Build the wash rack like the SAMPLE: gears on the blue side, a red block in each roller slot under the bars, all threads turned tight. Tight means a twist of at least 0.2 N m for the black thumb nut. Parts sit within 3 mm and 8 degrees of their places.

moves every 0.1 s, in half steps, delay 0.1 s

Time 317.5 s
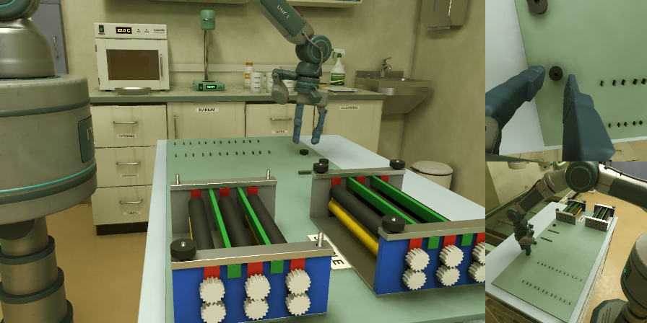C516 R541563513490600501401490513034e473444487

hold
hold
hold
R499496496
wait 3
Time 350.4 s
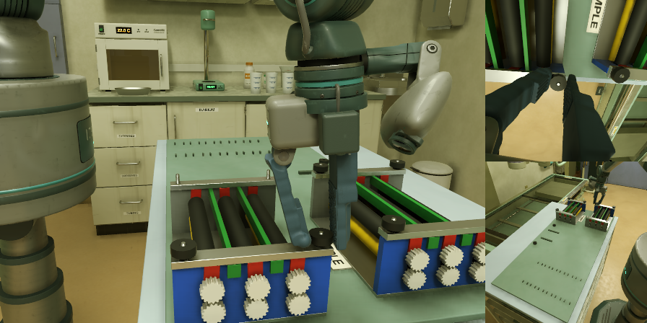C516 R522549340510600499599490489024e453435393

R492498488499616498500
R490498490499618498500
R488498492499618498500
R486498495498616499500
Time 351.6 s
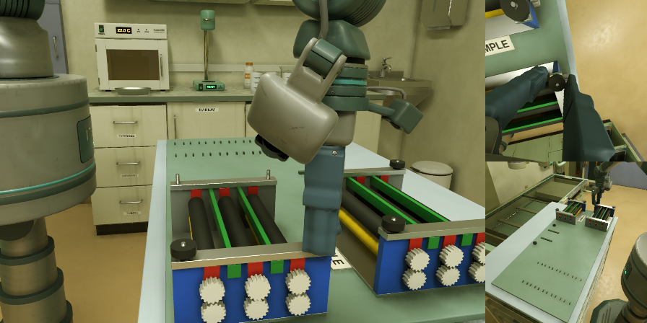C516 R518549337497599490468490406030e455436395

hold
hold
hold
hold
R499494503
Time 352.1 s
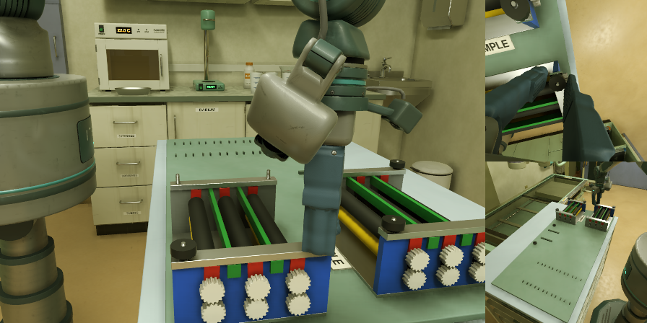C516 R518549337497599490469490406030e455436395

hold
hold
hold
hold
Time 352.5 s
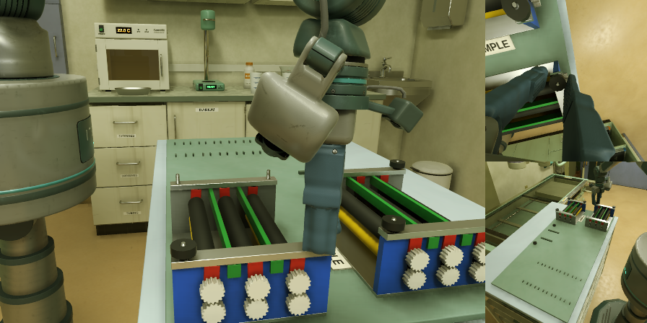C516 R518549337497599490469490406030e455436395

R500494500500468500500
R506490498498434501500
R510488499498410501500
R510490502500394500500
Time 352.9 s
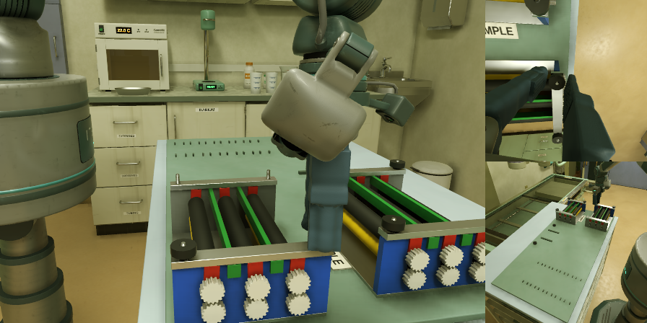C516 R519548336500599489500489401030e455435395

R510492506500384500500
R510494509498382500500
R509496513498384499500
R508496516500384500500
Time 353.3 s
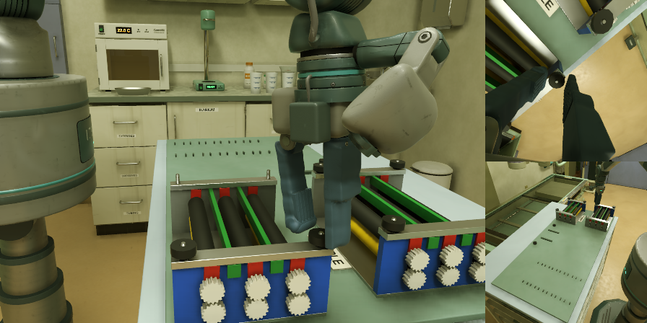C516 R522547338508599493574489434030e454433395

R504496517500384500500
R502498517500384500500
R496498517500384500500
R493498516500382500500
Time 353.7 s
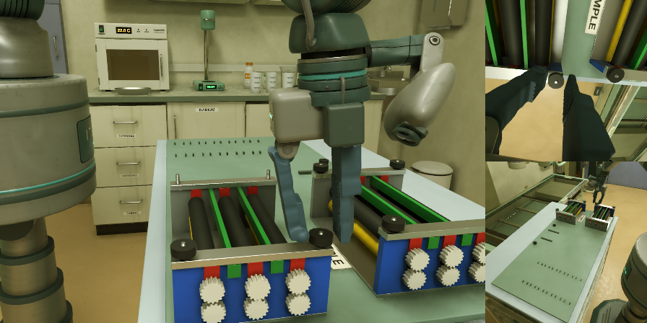C516 R523547341510600501599490513030e454434394

R487500514500382500500
R486504513500384500500
R483504510500384500500
R484504506500386500500
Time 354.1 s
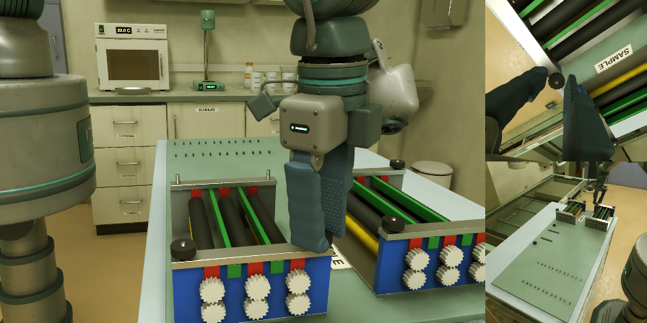C516 R521548344505599509544490589030e454437392

R485502502500400500500
R487500500500420500470
R492496501500454500500
hold
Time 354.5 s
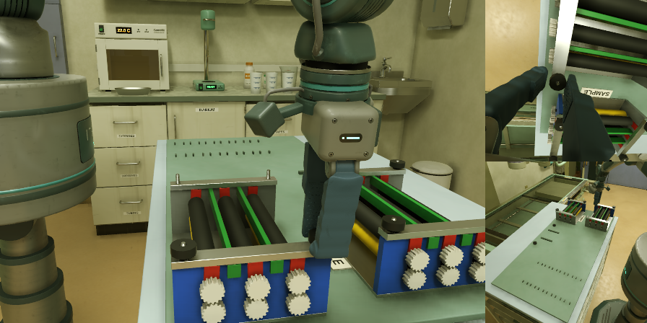C516 R519549344499599510490490599030e455440392

hold
R496496502
hold
hold
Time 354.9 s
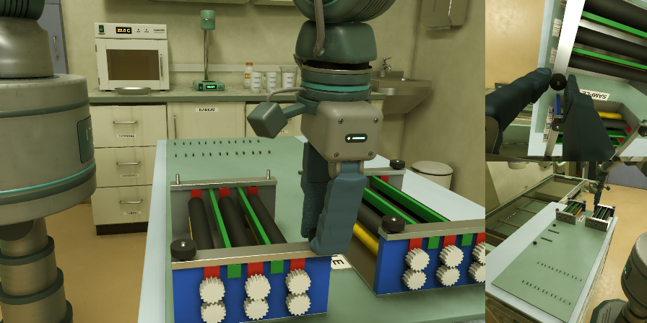C516 R519549344499599511488489599025e455440392

hold
R500496502500528500500
R502496502500558500500
R506496500500580500500
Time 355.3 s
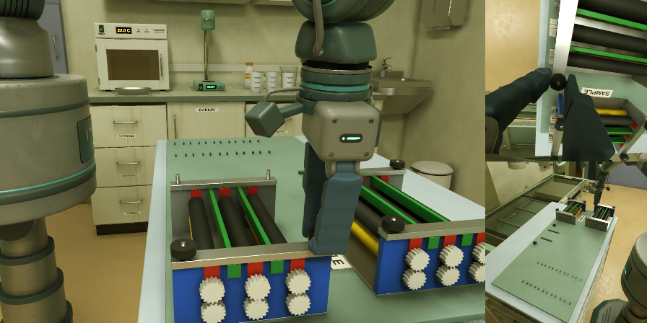C516 R520549344500599511501489599025e455440392

R506496499500594500500
R508496498500602500500
R506496495500602500500
R505496493500602500500
